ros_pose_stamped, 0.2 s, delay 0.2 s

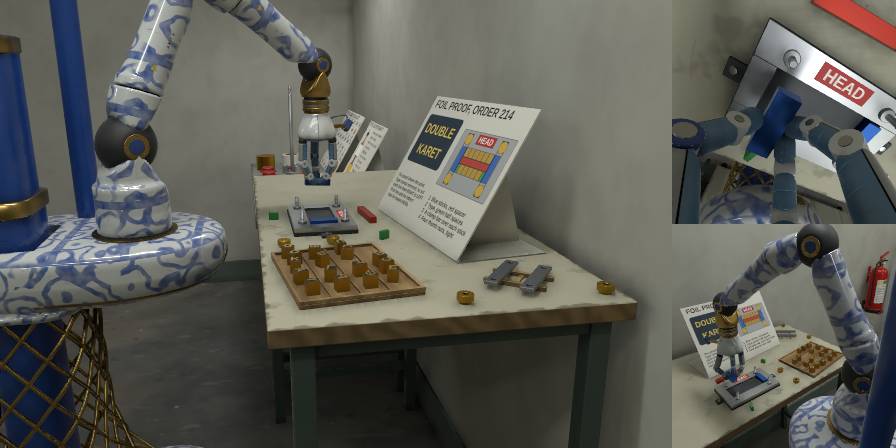R 438 182 91, 0 0 -100, 0 -100 0, 13, tips 0 -27 146, 7 5 148, -7 5 147. Base. Camera 291 -1189 359, 13 96 -26, 99 -14 -2
pose: {position: {x: 0.4379, y: 0.1816, z: 0.0909}, orientation: {x: 1.000, y: 0.000, z: -0.002, w: 0.002}}
gripper: {position: 0.0132}
thumb: {thumb_x: 0.0000, thumb_y: -0.0266, thumb_z: 0.1458}
index: {index_x: 0.0074, index_y: 0.0046, index_z: 0.1476}
middle: {middle_x: -0.0070, middle_y: 0.0048, middle_z: 0.1467}
base: {forward: 0.0000, left: 0.0000, turn_left: 0.000}

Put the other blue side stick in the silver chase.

pose: {position: {x: 0.4377, y: 0.1832, z: 0.0877}, orientation: {x: 0.999, y: 0.000, z: 0.002, w: -0.032}}
gripper: {position: 0.0000}
thumb: {thumb_x: 0.0000, thumb_y: -0.0169, thumb_z: 0.1421}
index: {index_x: 0.0055, index_y: -0.0021, index_z: 0.1454}
middle: {middle_x: -0.0041, middle_y: -0.0020, middle_z: 0.1435}
base: {forward: -0.0002, left: 0.0003, turn_left: 0.000}
